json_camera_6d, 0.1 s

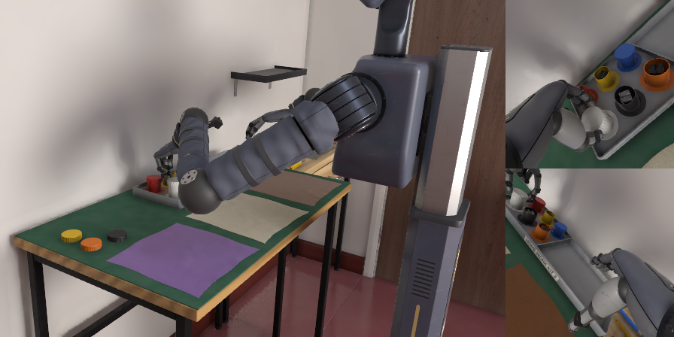R 40 -88 1637, -34 89 31, -94 -35 -4, 96, tips 15 -12 123, 21 106 124, 4 106 125, -13 107 122, -28 104 102. L -223 31 1397, -2 94 35, 75 25 -61, 37, tips 15 -20 124, 24 -72 125, 6 -72 125, -10 -43 56, -22 -42 51. Base. Camera 541, 5 -95 -31
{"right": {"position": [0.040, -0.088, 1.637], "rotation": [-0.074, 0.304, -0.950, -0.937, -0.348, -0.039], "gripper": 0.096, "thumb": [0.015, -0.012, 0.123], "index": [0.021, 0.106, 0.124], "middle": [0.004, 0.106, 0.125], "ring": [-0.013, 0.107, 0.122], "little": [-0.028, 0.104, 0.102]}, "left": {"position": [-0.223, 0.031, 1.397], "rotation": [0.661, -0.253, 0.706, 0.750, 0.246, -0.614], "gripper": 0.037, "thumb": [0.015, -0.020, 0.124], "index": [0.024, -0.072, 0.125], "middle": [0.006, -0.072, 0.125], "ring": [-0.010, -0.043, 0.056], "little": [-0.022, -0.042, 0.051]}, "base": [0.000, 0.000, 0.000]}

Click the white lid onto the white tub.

{"right": {"position": [0.040, -0.088, 1.637], "rotation": [-0.074, 0.304, -0.950, -0.937, -0.348, -0.039], "gripper": 0.096, "thumb": [0.015, -0.012, 0.123], "index": [0.021, 0.106, 0.124], "middle": [0.004, 0.106, 0.125], "ring": [-0.013, 0.107, 0.122], "little": [-0.028, 0.104, 0.102]}, "left": {"position": [-0.223, 0.033, 1.398], "rotation": [0.661, -0.264, 0.702, 0.750, 0.241, -0.616], "gripper": 0.023, "thumb": [0.019, -0.059, 0.110], "index": [0.021, -0.051, 0.119], "middle": [0.006, -0.054, 0.119], "ring": [-0.010, -0.043, 0.056], "little": [-0.022, -0.042, 0.051]}, "base": [0.000, 0.000, 0.000]}
